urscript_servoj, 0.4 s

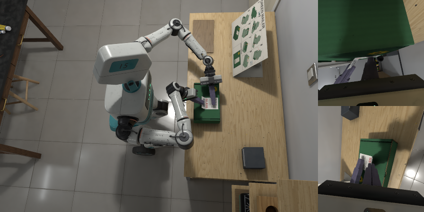R joints 96 8 -98 118 -125 96 19, 439 17 104, 64 -2 -77, -77 -3 -64, 0. L joints 69 48 -86 95 -38 33 104, 513 20 91, 17 -92 -36, 98 17 1, 0. Torso joints 296. Base. Camera 391 -502 1606, -13 30 -94, 99 8 -11
servoj([1.6726, 0.1405, -1.7050, 2.0649, -2.1755, 1.6788, 0.3371]) # right
rq_move(255) # right
servoj([1.2022, 0.8436, -1.4933, 1.6512, -0.6703, 0.5813, 1.8125]) # left
rq_move(255) # left
set_torso([0.296])
set_base([0.000, 0.000, 0.0000])

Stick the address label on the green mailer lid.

servoj([1.6652, 0.1423, -1.7047, 2.0517, -2.1589, 1.6671, 0.3240]) # right
rq_move(215) # right
servoj([1.2031, 0.8413, -1.5065, 1.6439, -0.6805, 0.5837, 1.8200]) # left
set_torso([0.294])
set_base([0.000, 0.000, 0.0003])
